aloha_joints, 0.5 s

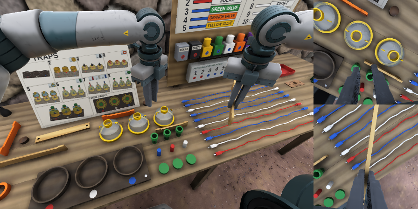R joints 124 72 -107 135 -74 98 -79, 397 -377 216, 0 -7 -100, -64 -77 5, 7. L joints 103 5 -89 99 -76 90 -46, 501 -95 204, -1 1 -100, 64 -77 -1, 24. Torso joints 685. Base. Head -14 46. Camera 134 -23 571, 67 -17 -72, -25 -97 0
[1.804, 0.086, -1.561, 1.720, -1.334, 1.572, -0.809, 0.19, 2.171, 1.261, -1.868, 2.362, -1.290, 1.703, -1.372, 0.05, 0.685, 0.000, 0.000, 0.000, -0.250, 0.799]

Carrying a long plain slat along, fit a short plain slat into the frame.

[1.732, -0.187, -1.679, 1.496, -1.404, 1.444, -0.078, 0.19, 2.246, 1.687, -1.754, 2.281, -1.300, 1.987, -1.386, 0.00, 0.685, 0.000, 0.000, -0.001, -0.250, 0.799]
